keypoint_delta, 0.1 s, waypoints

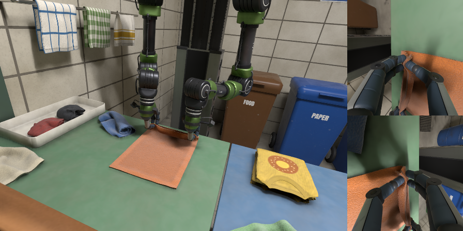R -58 434 813, 20 84 50, 31 -54 78, 3, tips 0 -10 145, 12 9 148, -12 11 148. L 125 437 744, 19 84 50, -31 54 -79, 0, tips 0 9 145, 12 -6 147, -12 -9 147. Base. Camera 1273, 4 43 90, 100 -8 0

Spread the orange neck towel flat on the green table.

R485523466519462550514460537t500511495i500489495m500488495 L488522465519466545516458540t500491496i500509496m500509496 B500500500
